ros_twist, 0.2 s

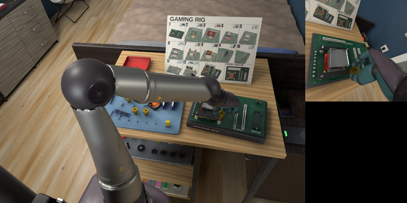R 465 -204 108, 0 0 -100, 81 -58 0, 20, tips 15 29 125, 24 63 126, 7 64 126, -10 40 66, -21 39 59. Base. Camera -109 -193 774, 62 28 -73, 33 -94 -8

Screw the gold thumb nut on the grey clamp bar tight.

twist: {linear: {x: 0.000, y: 0.000, z: 0.000}, angular: {x: 0.00, y: 0.00, z: 0.00}}
gripper: {position: 0.003}
thumb: {thumb_x: 0.002, thumb_y: 0.004, thumb_z: -0.010}
index: {index_x: -0.002, index_y: 0.002, index_z: -0.005}
middle: {middle_x: -0.004, middle_y: 0.003, middle_z: -0.007}
ring: {ring_x: 0.000, ring_y: 0.000, ring_z: 0.000}
little: {little_x: 0.000, little_y: 0.000, little_z: 0.000}
cmd_vel: {linear: {x: 0.000, y: 0.000}, angular: {z: 0.00}}
